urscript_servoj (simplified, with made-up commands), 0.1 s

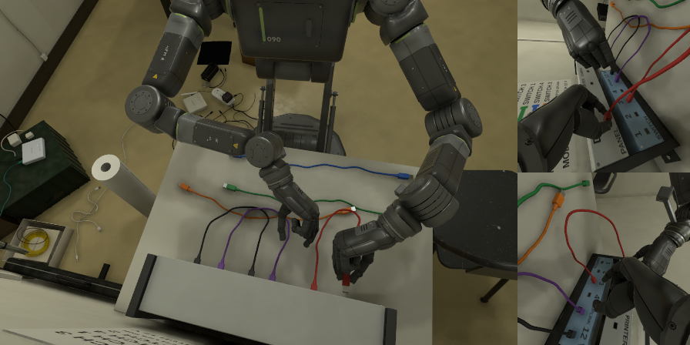R joints 78 18 -83 97 30 -52 -7, 572 76 910, 75 -10 -66, 13 99 0, 25, tips 15 19 124, 15 75 125, 6 43 74, -10 40 66, -22 40 59. L joints 59 36 -34 85 76 -63 -83, 643 189 953, 72 -4 -69, 5 100 0, 3, tips 15 -34 124, 16 -58 126, 7 -45 63, -10 -43 56, -22 -41 51. Torso joints 248. Camera 757 89 1653, -41 -15 -90, -17 98 -9
right: servoj([1.3650, 0.3066, -1.4560, 1.6932, 0.5212, -0.9054, -0.1187])
right: rq_move(189)
right: set_thumb([0.015, 0.019, 0.124])
right: set_index([0.015, 0.075, 0.125])
right: set_middle([0.006, 0.043, 0.074])
right: set_ring([-0.010, 0.040, 0.066])
right: set_little([-0.022, 0.040, 0.059])
left: servoj([1.0233, 0.6349, -0.5981, 1.4905, 1.3348, -1.1043, -1.4470])
left: rq_move(248)
left: set_thumb([0.015, -0.034, 0.124])
left: set_index([0.016, -0.058, 0.126])
left: set_middle([0.007, -0.045, 0.063])
left: set_ring([-0.010, -0.043, 0.056])
left: set_little([-0.022, -0.041, 0.051])
set_torso([0.248])

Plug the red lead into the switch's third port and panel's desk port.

right: servoj([1.3846, 0.3556, -1.4357, 1.7571, 0.5945, -0.9555, -0.1070])
right: set_index([0.014, 0.075, 0.125])
right: set_middle([0.006, 0.044, 0.074])
right: set_little([-0.021, 0.039, 0.058])
left: servoj([1.0232, 0.6319, -0.5981, 1.4815, 1.3364, -1.0998, -1.4560])
left: rq_move(255)
left: set_thumb([0.017, -0.048, 0.120])
left: set_index([0.018, -0.045, 0.121])
left: set_ring([-0.010, -0.044, 0.055])
left: set_little([-0.021, -0.041, 0.051])
